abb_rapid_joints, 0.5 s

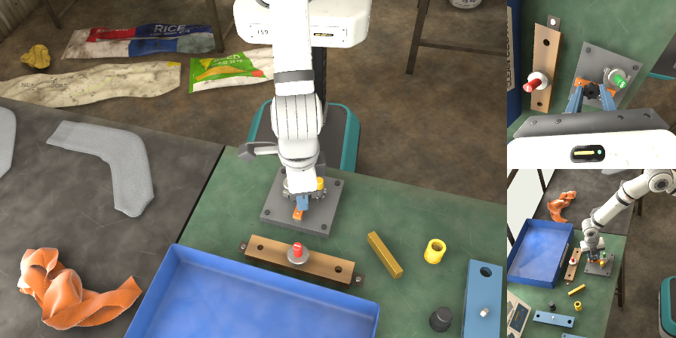R joints -13 47 89 0 44 -94, 646 133 66, 0 0 -100, -96 -29 0, 31. Torso joints 531. Camera 1109 231 792, -56 -22 -80, -22 97 -12
MoveAbsJ [-12.8,46.7,89.2,0.0,44.3,-93.8], vmax, fine, tool0;
g_MoveTo 30.7;
Set_torso [531.0];

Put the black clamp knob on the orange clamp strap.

MoveAbsJ [-12.8,46.7,89.2,0.1,44.1,-41.7], vmax, fine, tool0;
g_MoveTo 0.0;
